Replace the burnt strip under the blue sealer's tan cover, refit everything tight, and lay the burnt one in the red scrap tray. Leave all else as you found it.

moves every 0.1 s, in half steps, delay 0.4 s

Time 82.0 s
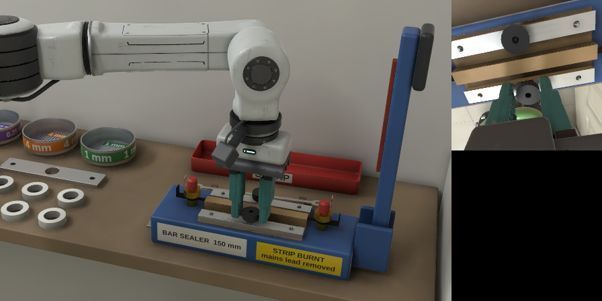C528 R516639457500600501592500461030e434581458

R500498500500612500500
R500498500500612500500e500492500
R500502498500614500500
R500500500500614500500
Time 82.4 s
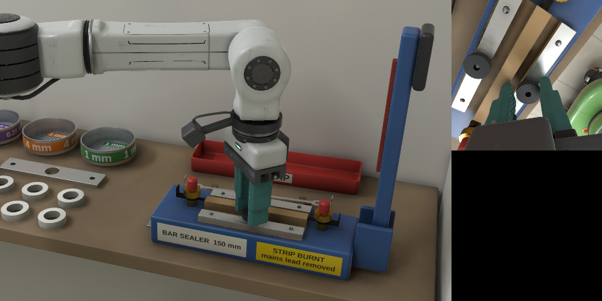C528 R516639456500600500533500406030e434580458

R500500500500612500500e500494502
R500498500500612500500
R500498498500606500490e500494500
R500496498500566500500
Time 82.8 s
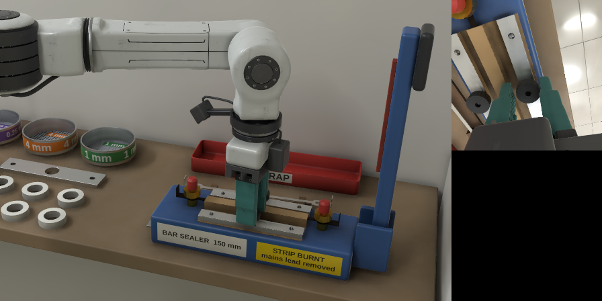C528 R516639456500600500453500412030e434579458

R500500500500514500500
R500502500500454500500
R500498500500410500500e498504500
R500498500500392500500
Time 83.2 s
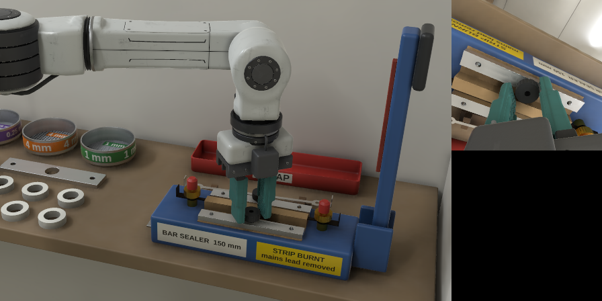C528 R516639456500600500404500473030e434578458

R500498500500388500500e500502500
R500498500502386500500
R500498502502386500500e502500500
R500498502500386500500
